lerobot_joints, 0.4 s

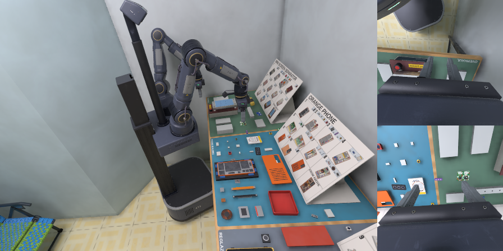R joints 2 15 -9 113 -23 51 29, 390 -300 131, 0 0 -100, 42 91 0, 98. L joints -26 18 -5 128 -25 45 16, 322 126 122, 0 0 -100, 42 91 0, 32. Torso joints 497. Base. Camera -142 -1081 766, 21 79 -57, 91 -37 -19
{"right_j1.pos": 2.2, "right_j2.pos": 15.2, "right_j3.pos": -8.5, "right_j4.pos": 113.0, "right_j5.pos": -23.1, "right_j6.pos": 50.6, "right_j7.pos": 28.8, "right_grip.pos": 89, "left_j1.pos": -26.3, "left_j2.pos": 17.6, "left_j3.pos": -5.3, "left_j4.pos": 127.6, "left_j5.pos": -24.5, "left_j6.pos": 45.0, "left_j7.pos": 15.6, "left_grip.pos": 29, "t1.pos": 497.0, "forward.pos": 0.0, "left.pos": 0.0, "turn_left.pos": 0.0}

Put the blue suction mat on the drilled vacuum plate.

{"done": true}
